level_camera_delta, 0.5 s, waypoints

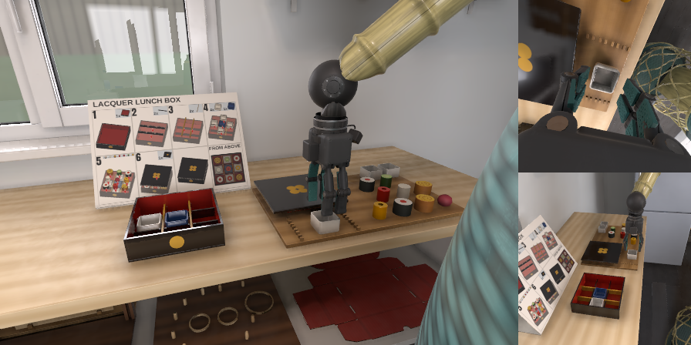R 132 276 546, 0 100 0, 25 0 -97, 59. Base. Camera 356, -1 36 93, 100 3 0

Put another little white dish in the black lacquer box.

R501527500500499500500
